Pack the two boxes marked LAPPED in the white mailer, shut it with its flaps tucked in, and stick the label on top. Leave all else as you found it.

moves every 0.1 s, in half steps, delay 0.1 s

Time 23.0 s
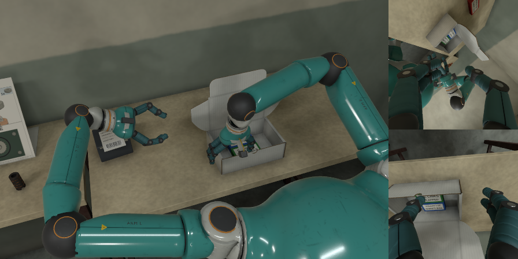C540 R516678434492596529404500473110t500436646i512563647m488563647e587619452 L465650436582545534505433574045t500532646i512469647m488469647e425643344

R569502516t500512500i500489500m500489500
R595502525i500489500
R609502528t500508500i500489500m500490500e609502522
R613502528t500504500i500489500m500489500e620504515
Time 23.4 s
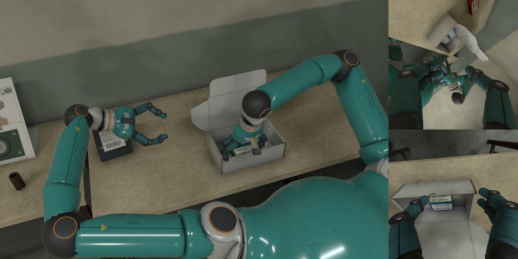C540 R531678438492595529404499473089t500447646i512553647m488553647e605620457 L465650436582545534505433574045t500532646i512469647m488469647e425643344

R615502528t500504500i500488500m500489500e624512508
R614502530t500506500i500488500m500489500e628518499
R607500532500498500500t500508500i500488500m500489500e629524489 L503500503
R580498537499488510500t500508500i500495500m500489500e630536481 L520492522
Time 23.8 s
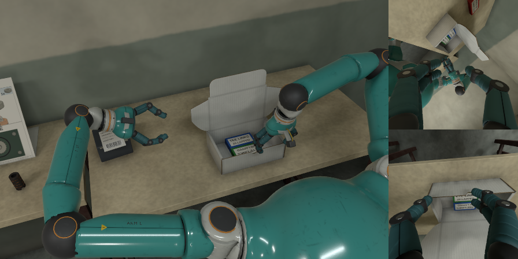C540 R556679444491595528404499473070t500452646i512539647m488540647e633624457 L465650436582545534505433574045t500532646i512469647m488469647e425643344

R548494543496474522500t500508500i500495500m500495500e629548472 L540484544
R523494542495464532500t500509500i500496500m500496500e624552462 L556476564
R508492537493456538500t500502499i500496499m500496499 L566472577
R500490536493452542500t500512498i500488498m500488498 L571470581
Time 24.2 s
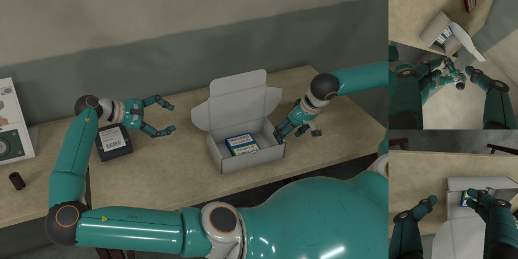C540 R565678452473593523411484458055t500461646i512533647m488533647e654632452 L472647444582545534506433574045t500532646i512469647m488469647e424642353

R494490540493452542500t500503500i500499500m500499500 L569472580
R492490542493454542500t500512498i500493499m500493499 L567472575
R487492542495454543500t500500501i500505501m500505501 L559476568
R488494538495456543500 L547480553
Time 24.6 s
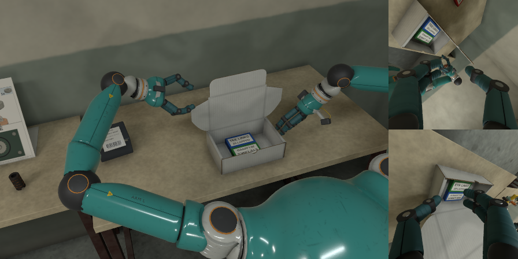C540 R563676460438579500443455431037t500471645i512526646m488525646e671643442 L489640463582545534506434574045t500532646i512469647m488469647e428638376

R488500534495460538500t500496501 L537488539e516488538
R489508526499470527500i500502500 L535508527e511492523
R488516517500482517500 L536528517
R487526508499492508500 L540540512
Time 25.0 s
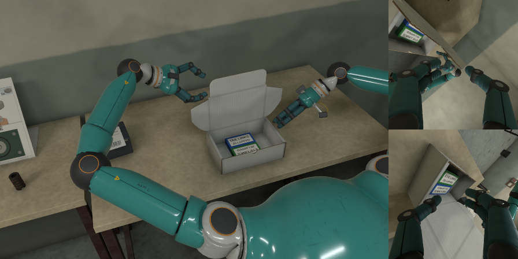C540 R561676466425563481473444422045t500468646i512531647m488530647e671648444 L496639470582545534506433574046t500532646i512469647m488469647e430636382

R487534502 L541540510
R488536498e495506507 L539538510501498498500
R491532497e496504505 L533532510504500501500
R495522496e497502503 L516514504526514511500
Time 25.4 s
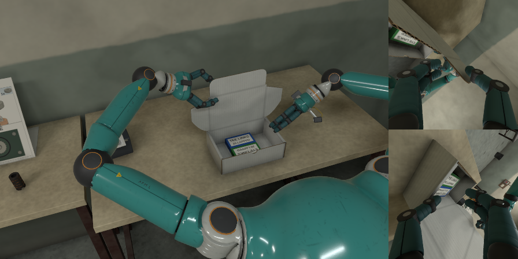C540 R558682467423560478478442421045t500469645i512531647m488531647e670651446 L505647473582545535505433574046t500532646i512469647m488469647e431638385

L501500498550526520500
Rt500493502 L496494492552524521500
Rt500491502 L500500487544516520500
Rt500490502 L501502485542514519500
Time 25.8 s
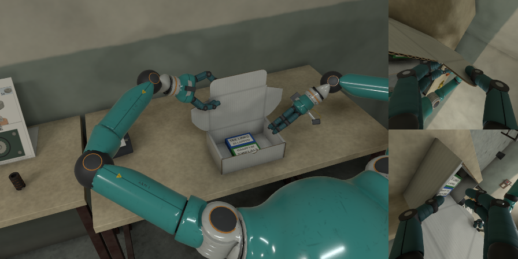C540 R557683467423560479478444420040t500474644i512531647m488531647e670650446 L507649473582545536522417552046t500532646i512469647m488469647e430640385

R498514495496498499500t500489502 L501506485542514519500
Rt500488502 L498510487545514522500e490502473
R499514496t500487503 L498514487549516524500e491500471
Rt500486503 L498518489552516527500
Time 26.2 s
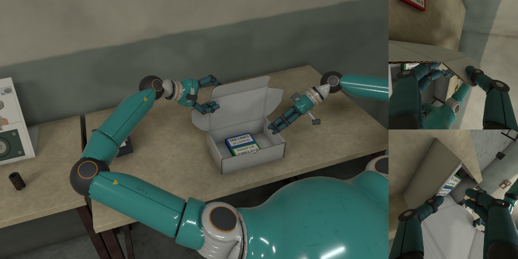C540 R557683467423560479478444420041t500473644i512531647m488531647e670651446 L508650469579544542541410517046t500533646i512470647m488469647e428641379

Rt500486503 L498522489549514528500
Rt500485502 L497526490544510526500t500499499
Rt500485502 L496530494537508522500i500496500
Rt500484502 L497536497526504518500t500497499i500493501
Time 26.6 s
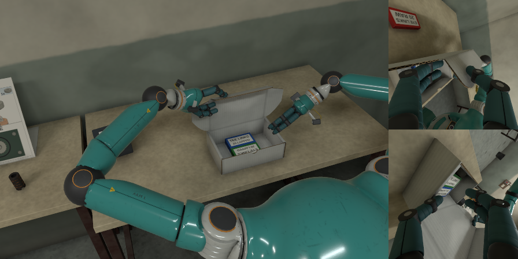C540 R557683466423560479478444420042t500471645i512531647m488531647e670650446 L508654466575543550557419484045t500534646i512475646m488469647e426643374

Rt500484502 L497542501517498512500i500490501
Rt500483502 L497544503507494505500t500495499i500489501
R500512500 L495538502499490497500t500494499i500489501
R514492503t500482502 L486508497
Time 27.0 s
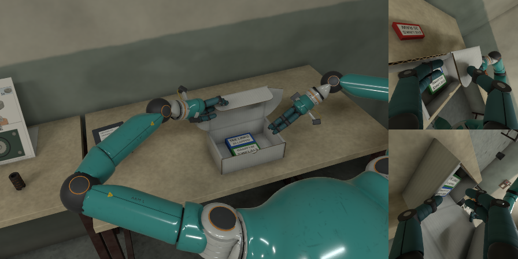C540 R557683466423560479478444420043t500471645i512531647m488531647e670650446 L507661465571542557562425477048t500535645i512471646m488469647e425644370

R529468508 L476478491496498499500t500495499i500501500m500503499
R541446517t500486501 L461460484t500494499i500508499m500505499
R546432521t500499500 L447458481
R544428531t500511499 L436464483499502502500i500506500
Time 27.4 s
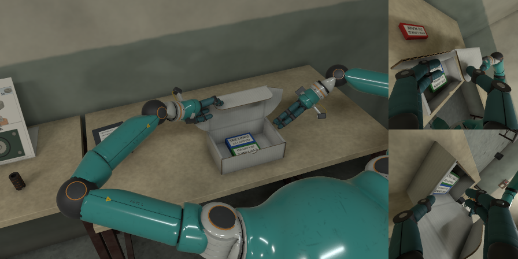C540 R563676468423560478478443421059t500455647i512531647m488531647e672649444 L503657464570542558562424480045t500533645i512470646m488471646e424643366

R540432544t500513499e496486501 L431474492501508504500t500501501i500497501m500496501
R537436556e485486512 L443488510502526513500t500502501
R533440563t500505499 L460500524503542522500
R516456569 L471508532503550527500
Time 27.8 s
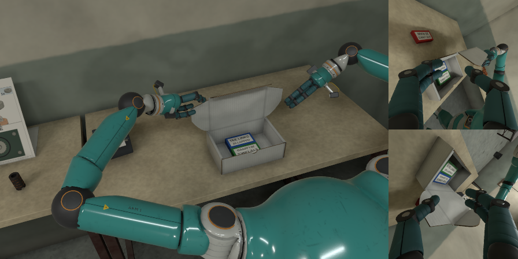C540 R573660478423560478478443421047t500466646i512531647m488531647e670645444 L488651462574546549564429471044t500532645i512471647m488470647e425643367

R493472572 L475510536503548527500e523498597
R478490560 L480510531505540523500i500499500
R476500543502500501500 L486506521503530516500
R486504521 L492504510501516509500
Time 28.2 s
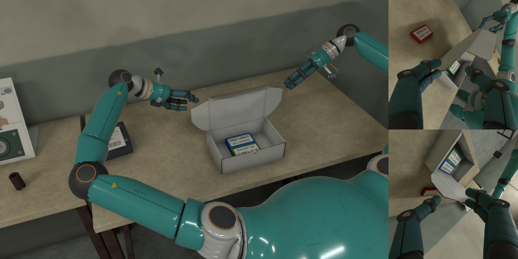C540 R572655491423560477478442422046t500468645i512531647m488531647e663646451 L484653468577557528562440450045t500532645i512470647m488469647e428643382

hold
R500500500
hold
L500500500
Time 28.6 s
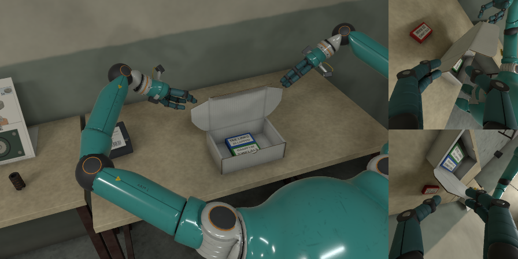C540 R570655494423560478478443421046t500468645i512531647m488531647e660647453 L483654469577560522561442445045t500532645i512469647m488469647e430643386

hold
L499498502
R499500502
hold
hold
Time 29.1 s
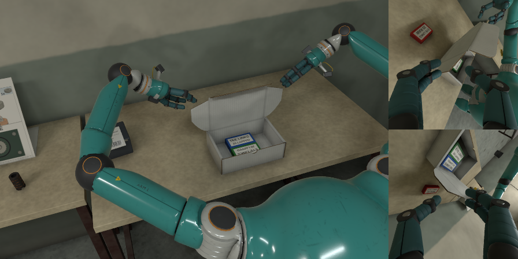C540 R570655494423560478478443421046t500468645i512531647m488531647e660647454 L483653469577560522561442446045t500532645i512469647m488469647e430643386

hold
R493508495 L513510505
R483518490 L526520509
R476524489 L531524509
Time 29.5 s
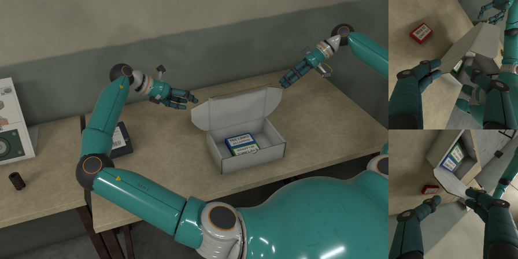C540 R568657493423560478478443421046t500468645i512531647m488531647e660647454 L485655470577560522561443446045t500532645i512469647m488469647e430644387

R472526490e497502503 L531524509
R469524491e494500504 L531524509
R469522491 L529524508
R473522492 L525520507
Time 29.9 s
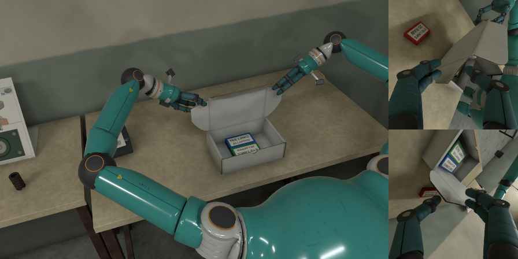C540 R562662491423560478478443421046t500468645i512531647m488531647e659648455 L492660472577560522561442446045t500532645i512469647m488469647e430645389

R479518493494504498500 L521518506496496499500
R489514496475518493500 L509518503475480493500
R499512497458536487500 L497516501458462487500
R505506493467548492500 L496508494468452489500
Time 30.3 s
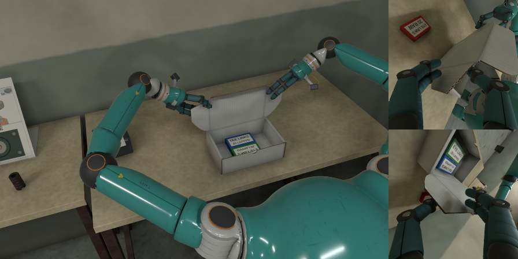C540 R559666490423560478465432435046t500468645i512531647m488531647e659648455 L494664473576560523564432465045t500532646i512469647m488469647e430646389

R505500485486552497500 L498502487489448496500
R505502480496554499500 L503498480498446499500
R501502479499558497500 L503500480500442500500
R499502478500558500500 L504500482500440500500
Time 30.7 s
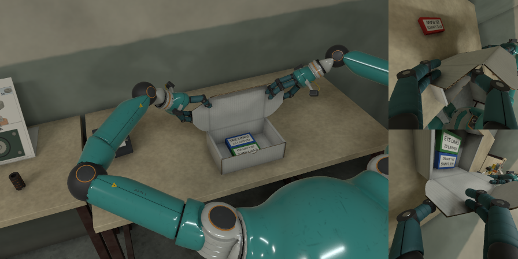C540 R560666488420560502445429455046t500468645i512531647m488531647e667646448 L494665471566561545570429492047t500533646i512469647m488469647e427643379

R497502478500558500500m500499499 L507500481500442500500
R495504477498556499500e509476480 L510500483499444497500e502476471
R493504478498554499500 L512500485499446497500t500498499m500501499
R492502482501554498500 L514500486498446499500
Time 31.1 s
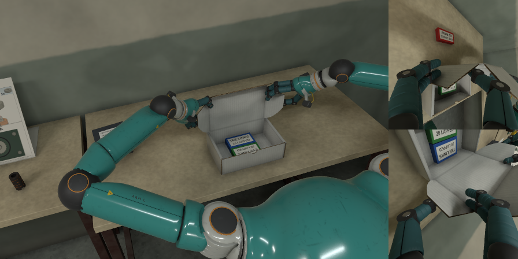C540 R559666484428560534432429481046t500468645i512531647m488532646e672641441 L496665467542560568568429521047t500533646i512469647m488469647e426639369

R489502483501556498500 L515500488498442499500t500498500
R490500488500544500500 L511498493501454498500t500498500
R494500494500522500500m500498500 L505498498501476498500t500498500
R499500497500508500500m500499500
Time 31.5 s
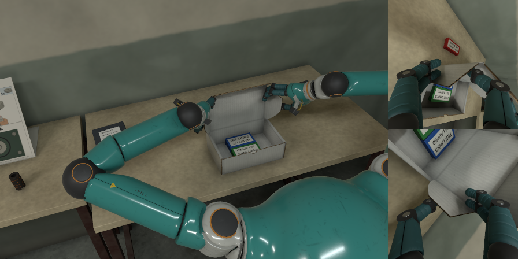C540 R557666482443560556430429505046t500468645i512531647m488531646e666637446 L498665466517560578557429541046t500531645i512469647m488468647e429635374

hold
hold
Rm500498500
R507494498500494500500t500490500i500509500m500508500 L493494495498504499500t500509500i500491500m500493500
R519486494500486500500t500484500i500512500m500514500 L484484486498514499500t500520500i500483500m500482500
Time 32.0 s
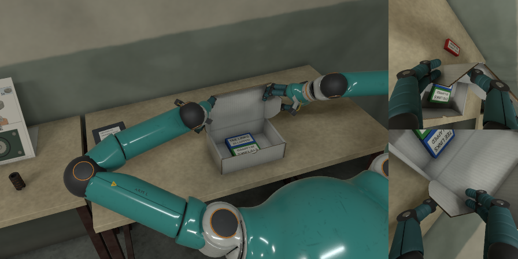C540 R557666482444560557430429506046t500468645i512531647m488532646e664637447 L498665466516560578557429542046t500531645i512469647m488468647e429634375

R533476491500478500500t500484500m500515500 L475472474498524499500t500522500m500480499
R540470489500472500500t500489500m500507500 L467466467500532500500t500518499m500484499
R543468494497470501500m500502500 L465468473496532494500t500506500m500491499
R537470503493470502500t500504500i500498500m500496500 L465476490485522488500t500498500m500501500
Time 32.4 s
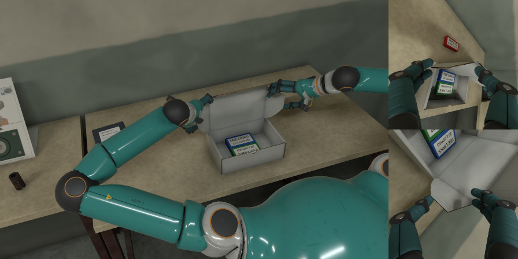C540 R563662480437560548429430495075t500451646i512542647m488545647e673638438 L493660461528561574563430533085t500553645i512454647m488449646e426637364

R526478518482478502500t500515499i500492499m500490499 L470488513473510480500t500495501m500505501
R512490532463490502500t500503500i500499500m500499500 L476502532461498473500t500495500
R499500544449498499500t500501500i500503500 L476512543454490469500m500503500
R493504550445502499500t500497500e453492553 L477514547452486468500m500502500e515488560
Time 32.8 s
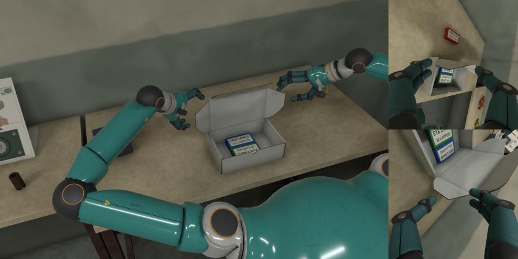C540 R569657483430565529431427495063t500459645i512538646m488539646e676639435 L487657462544567560555427541082t500550646i512453647m488450647e426637364

R490506552447504500500 L477514547452484468500
R492504552449504501500 L478512545452484468500
R493508550449504499500 L478516545454486469500
R492508546453502500500 L478516543457486472500
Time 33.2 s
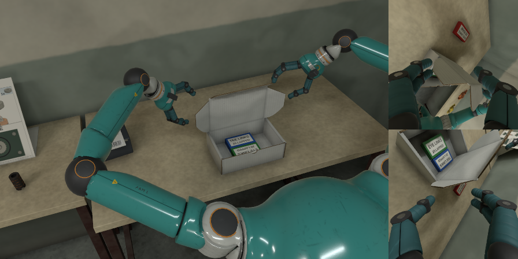C540 R568658493430571503432432525070t500456645i512542646m488543647e665639447 L482660471556573540532437571080t500549645i512452647m488452647e429636379

R492506535461502501500 L483514536461488473500
R493508525468502499500 L490512528466490477500
R488512515477502498500 L499516521476492483500
R482518504487502500500 L509522516486494491500
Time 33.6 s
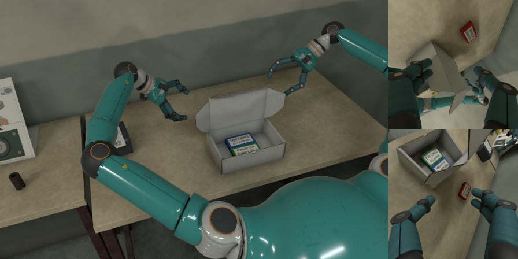C540 R566660500430569483432443545070t500456645i512542646m488543647e654641456 L479662478568570524514456589080t500549645i512452647m488452647e434638392

R476524496e494504504 L517524510493496495500
R476524489 L527524503
R478522486 L528524499500500500500
R481520487 L523520500
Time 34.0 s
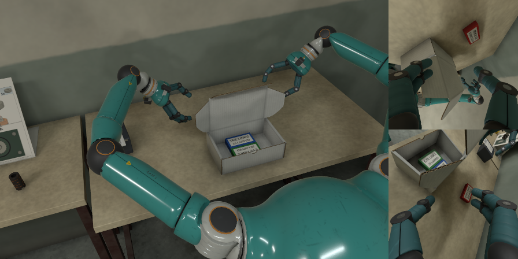C540 R561665500430568479432445549070t500456645i512542646m488543647e651642458 L483667481570568521510462592080t500549645i512452647m488452647e435640395

R488512485 L521514495
R495504477 L521508484
R496502469 L520502475
R495502466 L522500474
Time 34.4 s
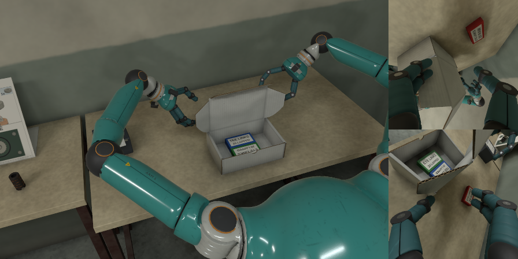C540 R559668496430568479432445549070t500456645i512542646m488543647e652643457 L487671479570568521510462592080t500549645i512452647m488452647e434641394

R490502469 L524500479
R487502470 L528502482498500499500e498490489
R485502471 L528502487498498499500
R482502474t500501500 L529502489498498499500
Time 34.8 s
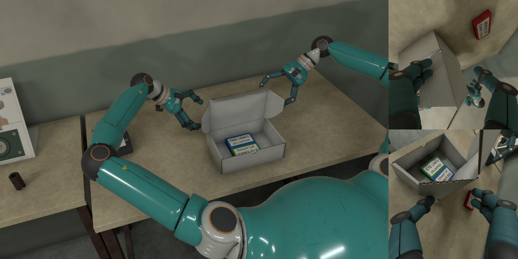C540 R557668490430568480432445549070t500455645i512542646m488543647e655642456 L492671475570568521510462592080t500549645i512452647m488452647e433640391

R478502477e496490499 L528504493
R479502482 L527504495498498499500
R483504483 L523506495496496499500
R488508485 L517510493494496498500
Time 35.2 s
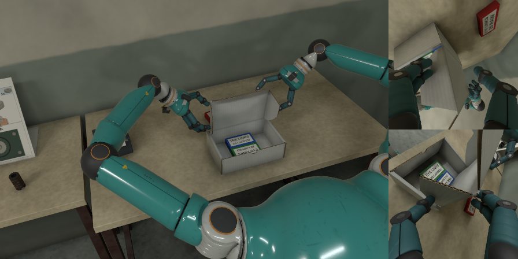C540 R552669485430568480432445549070t500456645i512542646m488543647e654641455 L499672473570568521508463593079t500549645i512452647m488452647e433639391

R493510483506496502500 L512514491494494498500
R498512476515486505500t500501501 L507518487492492497500
R499514472523478506500 L503522486492490497500
R502516471527474508500 L501526485491490497500
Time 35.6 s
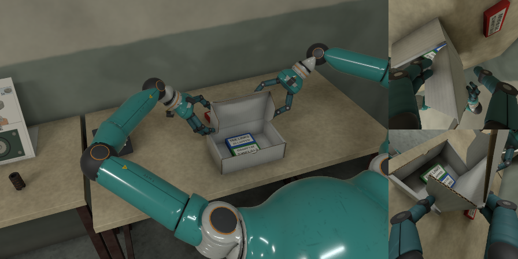C540 R551670481430568480431441543069t500456645i512543646m488543647e656641455 L501675471570568520505467594080t500549645i512452647m488452647e433639390

R502520471527474508500 L501526485491490497500
R501522473523476508500 L500524487491490497500
R502524475521478507500i500499501 L498516489491490497500
R501524479521480506500i500498501 L498508493491490497500
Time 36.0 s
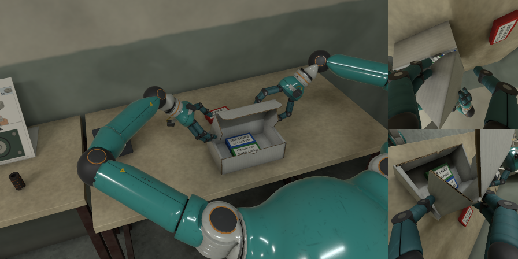C540 R552674476430568480429432518071t500456646i512544646m488543647e659644454 L501680468570568521497474596080t500549645i512452647m488451647e431640387

R505520480523478506500 L496504494491492497500
R509510482529472508500t500501499 L491502495492494497500
R510502483531468509500i500496500e514502490 L489502496494494498500m500502500
R514500486529472508500e512498490 L489502496494494498500
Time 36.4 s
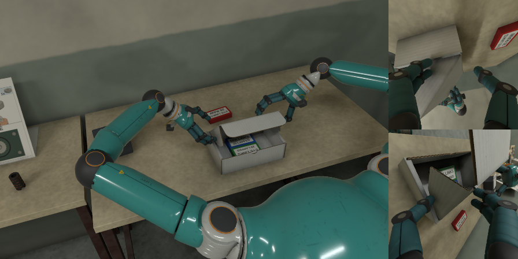C540 R553677472429568480433427490073t500455646i512546647m488543647e662646452 L499681467570568521490480598080t500549645i512452647m488451647e430641385

R512500490521480506500i500495500 L492502497496496501500
R508502496510490501500i500495500
R503502499i500494500
Rt500500501 L500500500
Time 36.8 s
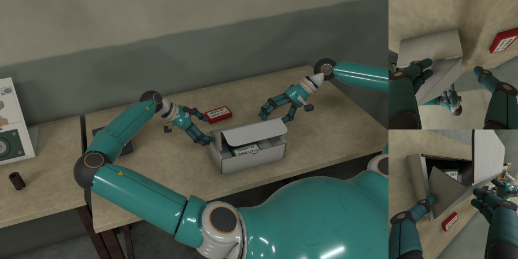C540 R555677470429568480437427473071t500456645i512545647m488543647e663646451 L498682466570568521488483598079t500549645i512452647m488452647e430641385

Ri500493500
L496490501492496497500
L486474503477490494500
Ri500493499 L478460507461486490500
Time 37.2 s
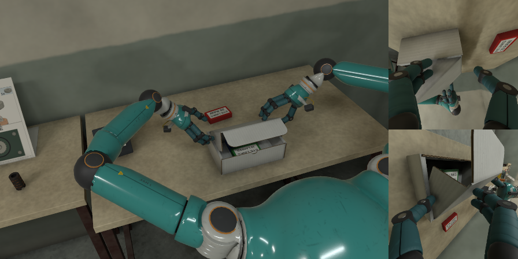C540 R555677470430568480437427473070t500456646i512545647m488543647e663646451 L497680466570568519486487598079t500549645i512452647m488452647e430641385

Ri500493499 L473452510450482486500e522480533
Ri500493499 L487460512443478486500
L511478517441478485500
L534500523441480485500
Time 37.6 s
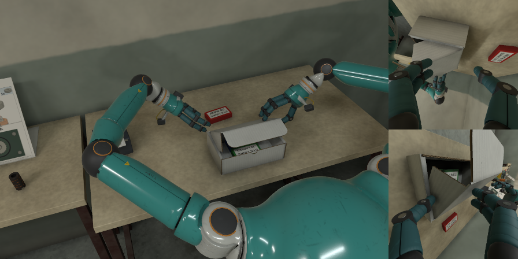C540 R555677470430568480437427473069t500456646i512543646m488543647e663646451 L494671468575565504472526593079t500549645i512452647m488452647e434637392

Ri500494500 L550512526443478486500
L558518527443478486500
Rt500500499 L557520525446480485500
L551520518453482488500
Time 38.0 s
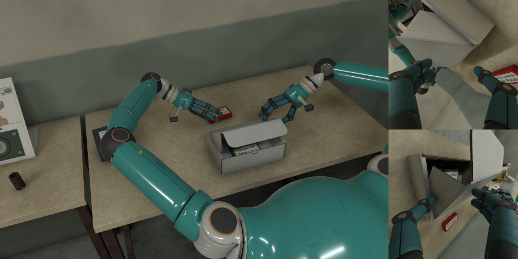C540 R555677470430568480437427473069t500456646i512542646m488543647e663646451 L504674473583555490465564568079t500549645i512452647m488452647e442639404

L539522510467486490500
L530526500480492495500
Ri500495500 L522532491492496497500e497508501
R508486503504500495500 L520534486e493506495
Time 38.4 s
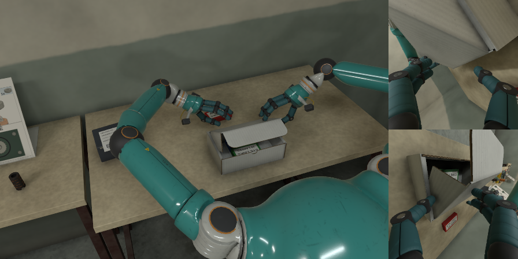C540 R555677470430568479437427473069t500456645i512542646m488543647e663646451 L513680474587548486464579549079t500549645i512452647m488452647e445644411

R519460507507500486500 L518532485e493504495
R528434506511502476500i500497500 L512524490
R527422495515504469500i500501500 L505512493
R516430461517506466500i500504500
